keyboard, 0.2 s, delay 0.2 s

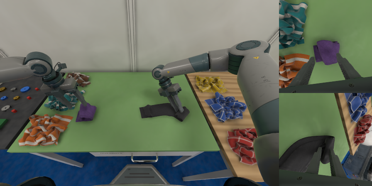R 241 535 343, 50 72 -49, 51 -70 -50, 25. L -340 467 330, 8 100 2, 99 -8 14, 70. Base. Head 0 48. Camera 1372, 0 75 67, 100 0 0

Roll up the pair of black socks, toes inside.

R> a6 r3 w6 i1 j1
